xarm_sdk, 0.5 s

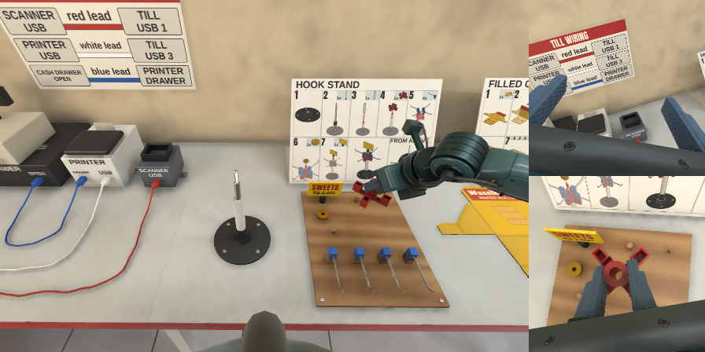R 534 -254 134, 55 18 -81, 31 -95 0, 24. L 388 362 446, 98 -18 -7, -19 -88 -44, 110. Base. Head 0 42. Camera 113 0 540, 74 0 -67, 0 -100 0
right.set_servo_cartesian([534.3, -253.9, 133.8, -179.8, -35.7, 17.8])
right.set_gripper_position(186)
left.set_servo_cartesian([387.5, 362.1, 446.0, -99.1, -63.8, -92.1])
left.set_gripper_position(850)
base.move(0.0, 0.0, 0.0)
head.move(0.0, 42.0)

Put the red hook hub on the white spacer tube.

right.set_servo_cartesian([509.3, -158.6, 203.7, -179.4, -35.3, 33.0])
right.set_gripper_position(0)
left.set_servo_cartesian([387.4, 362.2, 445.8, -99.1, -63.9, -92.1])
base.move(0.0, -0.1, 0.0)
head.move(0.2, 41.9)
